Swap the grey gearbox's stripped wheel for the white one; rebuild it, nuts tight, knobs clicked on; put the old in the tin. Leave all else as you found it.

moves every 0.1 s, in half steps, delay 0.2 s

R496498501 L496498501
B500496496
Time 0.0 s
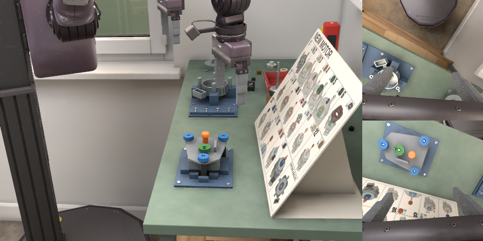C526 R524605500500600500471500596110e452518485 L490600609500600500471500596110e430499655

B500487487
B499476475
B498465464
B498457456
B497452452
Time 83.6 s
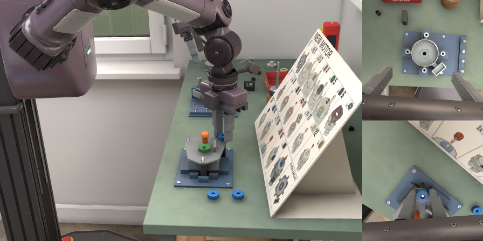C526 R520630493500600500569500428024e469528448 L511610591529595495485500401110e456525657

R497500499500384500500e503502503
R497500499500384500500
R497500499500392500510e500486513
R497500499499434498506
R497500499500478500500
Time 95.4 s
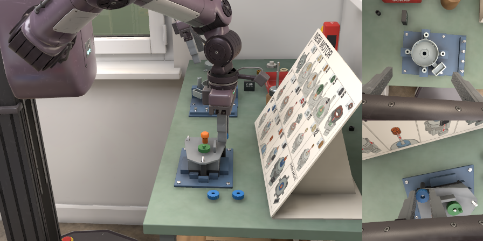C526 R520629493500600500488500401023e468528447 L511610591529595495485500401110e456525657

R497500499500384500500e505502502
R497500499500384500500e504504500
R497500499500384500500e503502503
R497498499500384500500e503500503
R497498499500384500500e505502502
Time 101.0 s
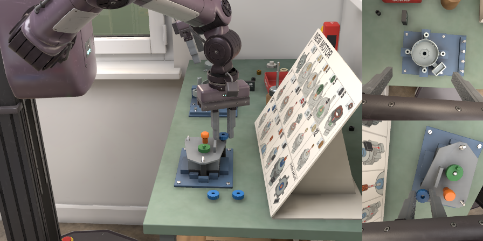C526 R520629493500600500405500468024e468527447 L511610591529595495485500401110e456525657

R496500500498384501500e505504502
R496500500500384500500e504500505
R496500500500384500500e503502501
R496500500498384501500
R496500500498384501500e506504504
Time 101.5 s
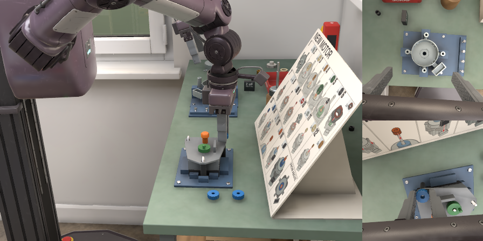C526 R520629493500600500488500401024e468528447 L511610591529595495485500401110e456525657

R497500499500384500500
R497500499500386500500e505504502
R497500499498386501500e507504502
R497500499498384501500e506502504
R497500499500384500500e503502503
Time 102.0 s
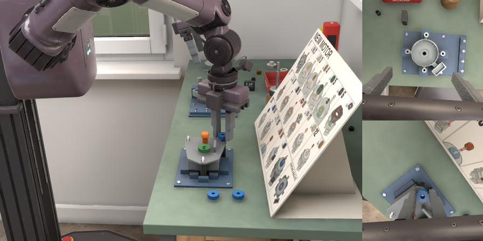C526 R519629493500600500584500445024e468528447 L511610591529595495485500401110e456525657

R497500499500384500500
R497498499500392500500e501484515
R497490499500434500500
R497482499500478500500
R498484501
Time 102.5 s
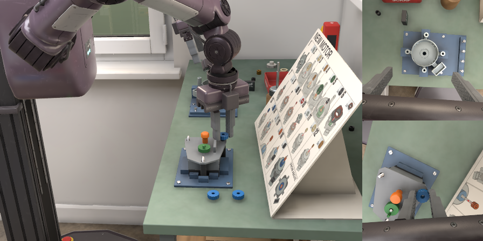C526 R519629493500600500587500549024e468526448 L511610591529595495485500401110e456525657

R498492501
hold
hold
hold
R499478496500518500500e500512489
R497458491500538500500e492514479
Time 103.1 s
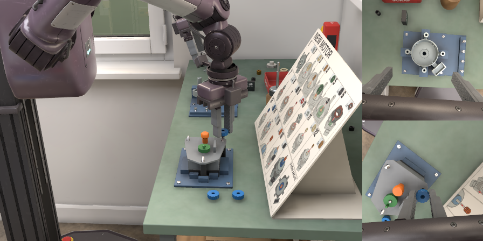C526 R519626493500600500582500557024e467524449 L511610591529595495485500401110e456525657

R495464470500560500500e485512476
R495478453500578500500e478506476
R494490443500588500500
R492496439500590500500
R492500439498588501500
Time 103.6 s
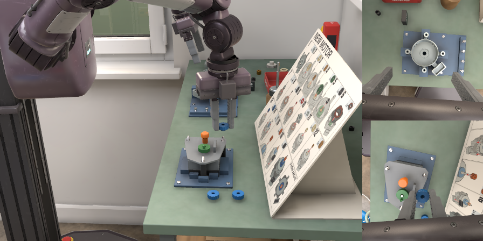C526 R519619485500600500600500508024e462527443 L511610591529595495485500401110e456525657

R494500438498588501500e476498486
R494498438500590500500e472492489
R492496439499590498500e474496488
R492498439497588499500e478500487
R492498439498588501500e481500490
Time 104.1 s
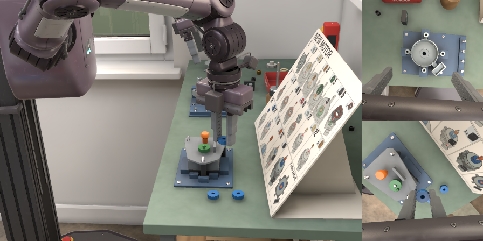C526 R518619468500600500570501429024e454528436 L511610591529595495485500401110e456525657

R492500439500590500500e481494494
R495500440500590500500e483500494
R494508443500588500500e488508492
R494522449498588501500e495508491
R495548463497586499500e507522489
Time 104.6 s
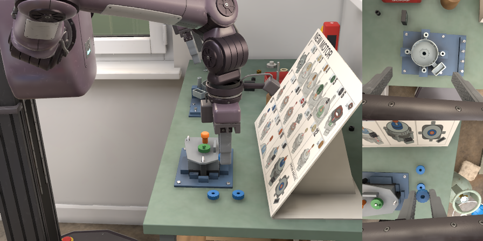C526 R516620450500600501491501400024e447529432 L511610590529595495485500401110e456525657

R495572476499578498500
R496578489500564500500
R497572497500548500500
R498552501499528498500
R499530503499512498500
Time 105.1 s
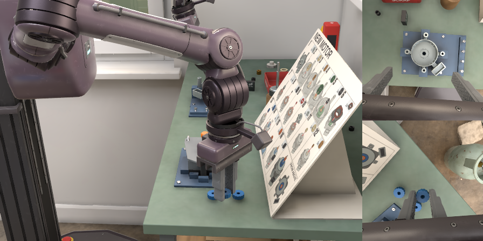C526 R515637442499600500428500431024e448536428 L511610590529595495485500401110e456525657

R497512503
R497500503500500500510
R498498501500498500509
R498498501
hold
